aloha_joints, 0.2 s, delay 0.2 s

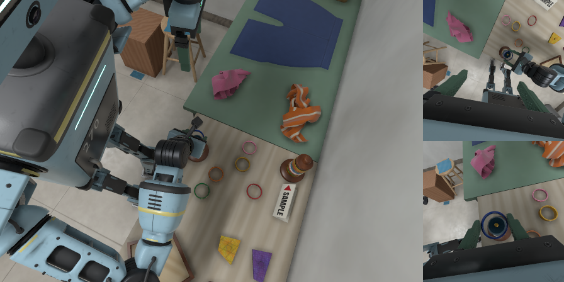R joints 75 25 -78 123 -126 65 16, 349 67 952, 14 62 -77, 98 -22 -1, 57. L joints 127 36 -64 114 -58 115 -91, 330 156 1258, 0 0 -100, 0 -100 0, 110. Torso joints 475. Base. Camera 434 -229 1641, -4 39 -92, 98 18 4
[2.209, 0.634, -1.122, 1.996, -1.007, 2.008, -1.586, 1.00, 1.308, 0.432, -1.356, 2.153, -2.201, 1.139, 0.284, 0.52, 0.475, 0.000, 0.000, 0.000]

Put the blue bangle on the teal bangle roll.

[2.209, 0.634, -1.123, 1.996, -1.007, 2.008, -1.586, 1.00, 1.285, 0.441, -1.369, 2.129, -2.216, 1.110, 0.256, 0.43, 0.475, 0.000, 0.000, 0.000]
